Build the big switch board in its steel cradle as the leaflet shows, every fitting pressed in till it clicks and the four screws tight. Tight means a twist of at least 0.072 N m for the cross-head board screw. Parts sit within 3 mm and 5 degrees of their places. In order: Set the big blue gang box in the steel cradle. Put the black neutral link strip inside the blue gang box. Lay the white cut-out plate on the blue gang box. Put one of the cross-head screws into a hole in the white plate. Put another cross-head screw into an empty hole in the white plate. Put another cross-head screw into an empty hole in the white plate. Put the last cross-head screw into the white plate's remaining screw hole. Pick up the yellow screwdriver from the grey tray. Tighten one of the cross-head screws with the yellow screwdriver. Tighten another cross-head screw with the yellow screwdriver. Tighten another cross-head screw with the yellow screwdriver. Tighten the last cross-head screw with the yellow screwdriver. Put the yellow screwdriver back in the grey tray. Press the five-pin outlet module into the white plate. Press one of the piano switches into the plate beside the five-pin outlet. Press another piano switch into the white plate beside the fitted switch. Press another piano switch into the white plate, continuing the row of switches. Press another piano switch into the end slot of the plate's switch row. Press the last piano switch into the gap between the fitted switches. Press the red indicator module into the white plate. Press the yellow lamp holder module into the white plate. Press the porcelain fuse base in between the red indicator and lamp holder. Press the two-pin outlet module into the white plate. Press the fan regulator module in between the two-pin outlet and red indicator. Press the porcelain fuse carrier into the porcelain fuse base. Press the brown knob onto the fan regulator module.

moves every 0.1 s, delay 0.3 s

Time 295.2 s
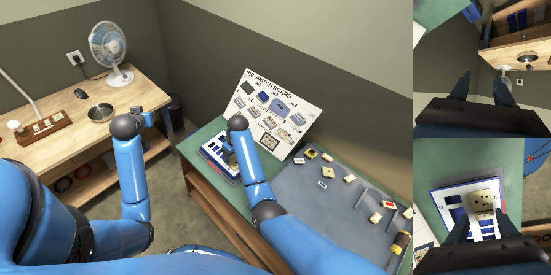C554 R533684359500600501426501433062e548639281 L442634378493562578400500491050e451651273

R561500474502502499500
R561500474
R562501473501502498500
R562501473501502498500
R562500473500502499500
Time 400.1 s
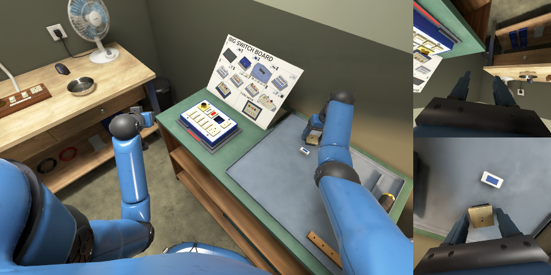C554 R621668373500600500403500524062e588614301 L442634378493562578400500491050e450651273

R500500500500500500490
R500500500500500500490
R500500500500500500490
hold
hold
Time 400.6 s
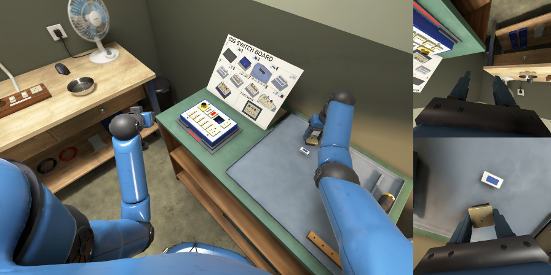C554 R621668373500600500403500524047e588614300 L442634378493562578400500491050e450651274

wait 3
R500497500 L500498500
R500491500e500491500 L500491500e500491500
R500483500e500482500 L500482500e500482499
R500476499e500478500 L500476499e500478501
R500474499e500479500 L500475499e500479503
R500476500e500479501 L500476500e500479503
R500481500e500479500 L500481500e500480499
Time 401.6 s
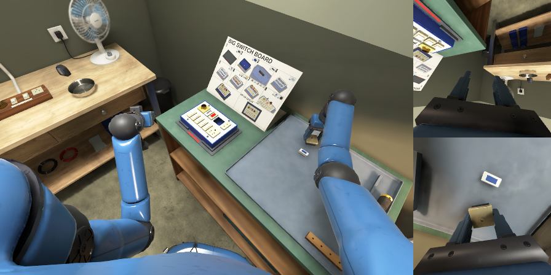C554 R621668373500600500403500524047e588614300 L442634378493562578400500491050e450651274

R500488500e500483500 L500489500e500483495
hold
hold
hold
hold
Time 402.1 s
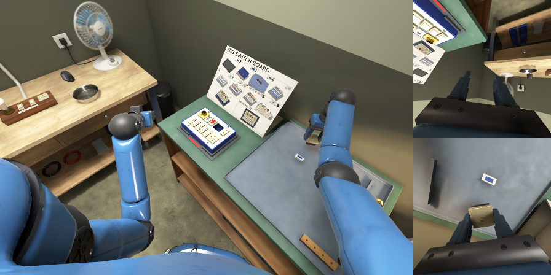C554 R621668373500600500403500524047e588614300 L442634378493562578400500491050e450651274

hold
R497492499500499500500
R491485499500497500500
R473486499500487500500
R456490498499478500500
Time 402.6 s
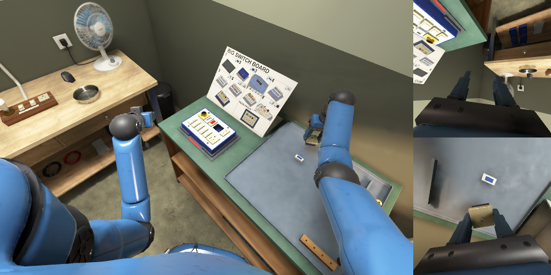C554 R621668373500600500403500524047e588614300 L442634378493562578400500491050e450651273

R449495497499473500500
R452498498500473500500
R460500498500477500500
R468500498500483500500
R478500498500490501500
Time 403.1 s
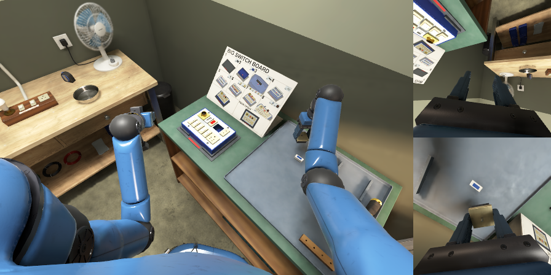C554 R604663372500600500400500494047e579621298 L442634378493562578400500491050e450651273

R487500499500495501500 L500499500
R494499500500498500500
hold
hold
hold
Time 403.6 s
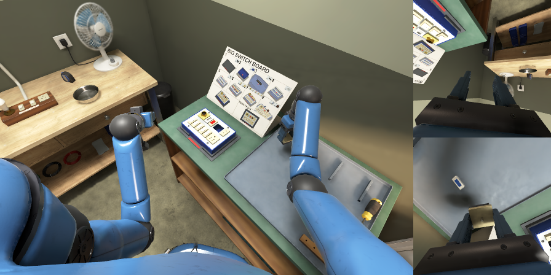C554 R589663371500600500406500467047e572625296 L442634378493562578400500491050e450651273

B501504500
B504513500
B507525500
B510537500
B513547499
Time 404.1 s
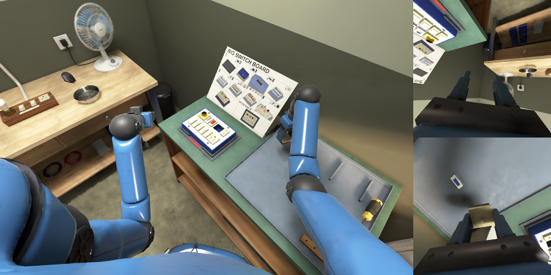C553 R588663372500600500406500466047e571625296 L441634379493562578400500491050e450651274

B515554499
B516558499
B516557499
B515554499
B514548499
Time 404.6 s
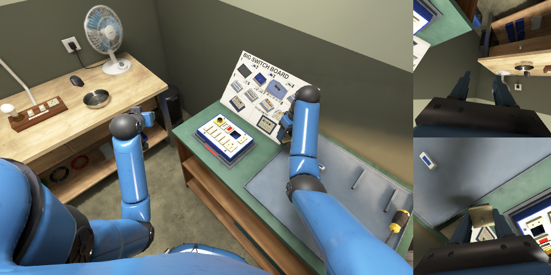C554 R588663371500600500406500466047e575625295 L442634378493562578400500491050e454651272

B511540499
B508529500
B504516500
hold
hold
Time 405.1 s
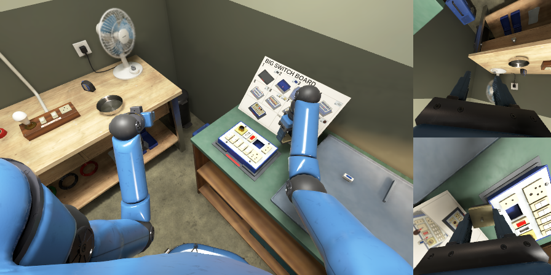C554 R588663371501600500406501466047e574625295 L442635378493563578400500491050e453651272

hold
hold
hold
hold
hold
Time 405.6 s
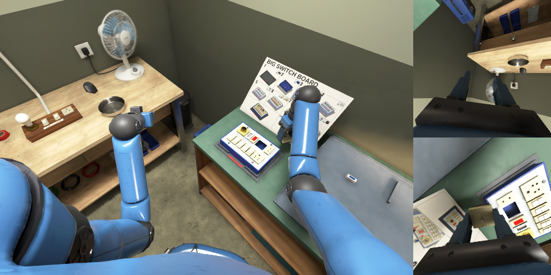C553 R588663372500600500406500466047e570625297 L441634379493562578400500491050e449651274

hold
hold
hold
R488500500500495500500
R474500499500488500500
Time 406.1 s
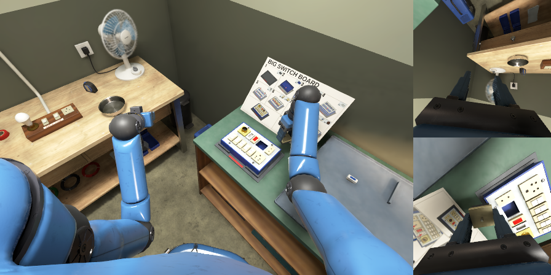C554 R588663372500600500406500466047e571625296 L442634378493562578400500491050e450651274

R461501498501480500500
R454504498501474500500
R463510498500479500500
R477515498499489500500
R490513499499496501500
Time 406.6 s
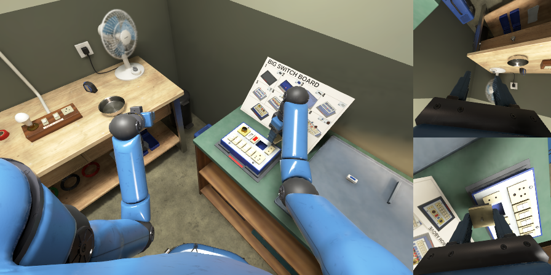C554 R575663371500600501416501445047e567627295 L442634378493562578400500491050e450651273

R498509500
R500505500500500500500
R500502500
hold
R500500500
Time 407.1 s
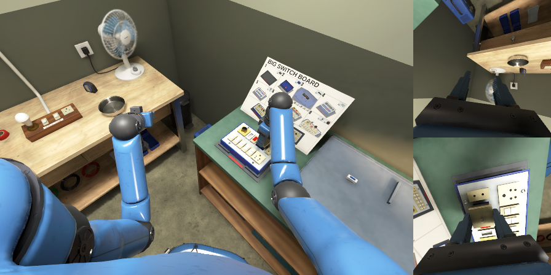C554 R566670371500600500426500433047e561630293 L442634378493562578400500491050e450651273

hold
hold
hold
R499502500
R499506500
R499509499
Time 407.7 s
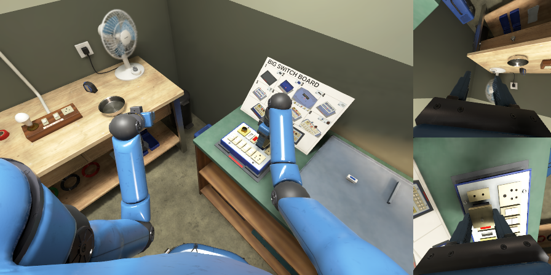C554 R566670371500600500426500433047e561630293 L442634378493562578400500491050e450651273

R500510499
R500511500
R500512500
R500512499
R500514499
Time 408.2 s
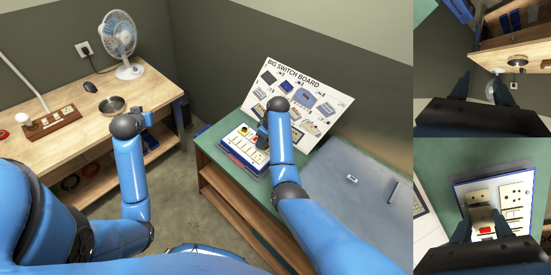C554 R566674371500600500426500433047e561630292 L442634378493562578400500491050e450651274

R500515499
hold
hold
R500507500
R500501500499500500510
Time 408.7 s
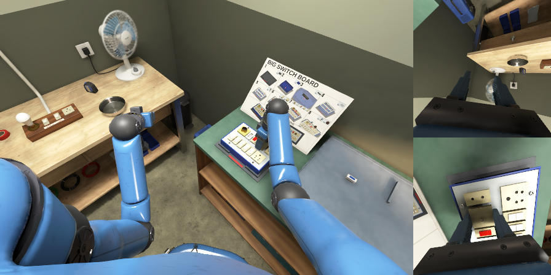C553 R566676372500600501426501433047e562630294 L442634379493562578400500491050e451651275

R500500500500500500509
hold
hold
hold
hold
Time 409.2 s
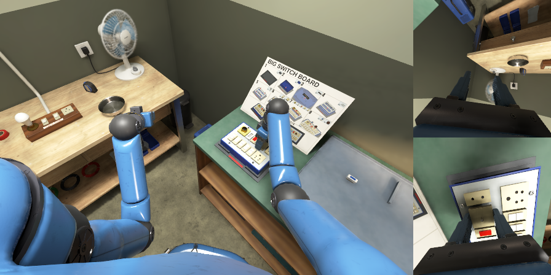C554 R566676371500600501426500433056e561631292 L442634378493562578400500491050e450651273

hold
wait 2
R501488499
R506477497501501500496
R524476491503508500500
R544481483505517500500
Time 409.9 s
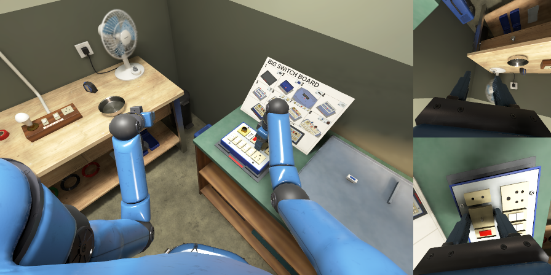C554 R566676371500600500426500433056e561631292 L442634378493562578400500491050e450651274

R556489478505524500500
R561497475503528500500
R561500475501530501500
R561500475501532501500
R561500475501533501500
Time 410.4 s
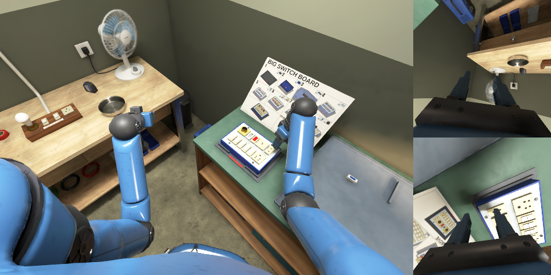C554 R586666363501600508410504457052e568634287 L442634378493562578400500491050e450651274

R560500475500534501500
R560500474499534501500
R560499474499533501500
R560499474498531502500
R559501474497528503500
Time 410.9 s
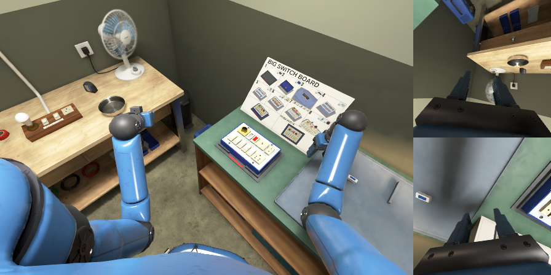C554 R620666349503600507402502519052e581636279 L442634378493562578400500491050e451651274

R555505476496524503500
R547509479497519502500
R530516487498512501500
R513521495499505500500
R503517499500501499500
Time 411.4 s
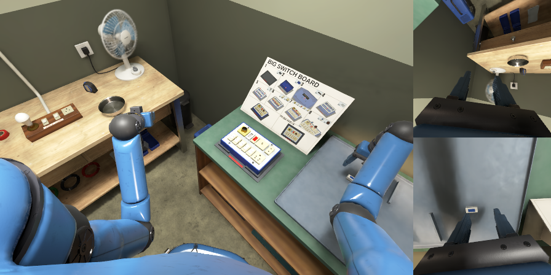C554 R652667335500600501426499567052e598630278 L442634378493562578400500491050e450651274

R500509500
R499505500
R500503500
hold
hold
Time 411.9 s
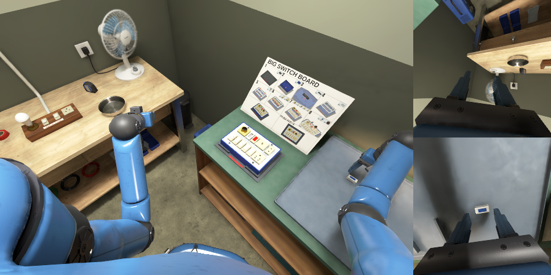C554 R658675332500600500431500572052e602628277 L442634378493562578400500491050e451651273

hold
hold
R499500500
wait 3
R500507500
R499514500500501500500
R499518499
